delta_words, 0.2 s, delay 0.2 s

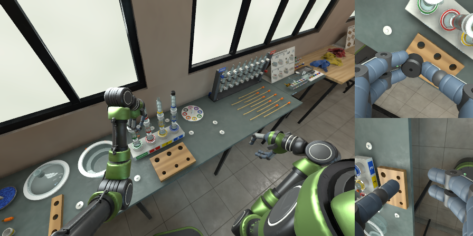R 358 583 348, -23 92 33, 52 40 -75, 34, tips 0 -26 145, 12 25 147, -12 25 146. L -194 571 466, -8 100 -4, 50 8 86, 13, tips 0 16 143, 12 -15 146, -12 -15 146. Base. Camera 1691, 0 74 67, 100 0 0

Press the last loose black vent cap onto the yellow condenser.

R right 0t500500500i500500500m500500500 L right 55 up 93 away 89 tipnear 1 cw 4 close 13t500471484i500528485m500526487 B500500500
